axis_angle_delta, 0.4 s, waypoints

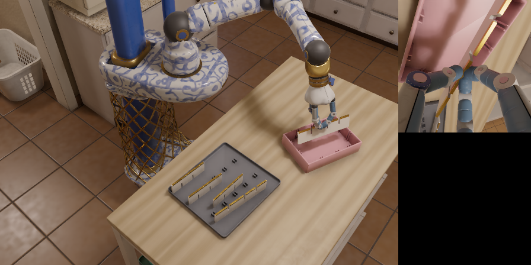R 624 -116 119, 28 -20 -94, 69 -64 34, 0, tips 0 -11 146, 6 4 145, -5 4 146. Base. Camera 641 -1093 1085, -29 61 -74, 91 40 -2

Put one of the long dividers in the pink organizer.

position: 2.1 -1.6 0.2; rotation: 0.72 0.69 -0.01 17.1; gripper: 0.5; thumb: 0.0 1.5 -0.8; index: -1.8 -1.0 -1.3; middle: 1.8 -1.1 -1.4
base: 0.0 0.0 0.0
